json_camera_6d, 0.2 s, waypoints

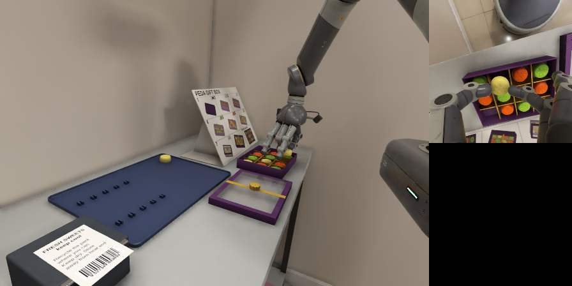R 275 28 909, -10 96 24, -71 10 -70, 30, tips 0 -29 158, 30 109 168, 0 25 160, -30 109 169. Base. Camera 1156, 6 -96 -29
{"arm": {"position": [0.275, 0.028, 0.909], "rotation": [0.699, 0.245, -0.672, -0.707, 0.102, -0.699], "gripper": 0.030, "thumb": [0.000, -0.029, 0.158], "index": [0.030, 0.109, 0.168], "middle": [0.000, 0.025, 0.160], "ring": [-0.030, 0.109, 0.169]}, "base": [0.000, 0.000, 0.000]}

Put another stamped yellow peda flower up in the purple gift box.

{"arm": {"position": [0.274, 0.036, 0.912], "rotation": [0.699, 0.253, -0.669, -0.707, 0.100, -0.700], "gripper": 0.015, "thumb": [0.000, -0.026, 0.156], "index": [0.030, 0.109, 0.169], "middle": [0.000, 0.021, 0.159], "ring": [-0.030, 0.109, 0.169]}, "base": [0.000, 0.000, 0.000]}
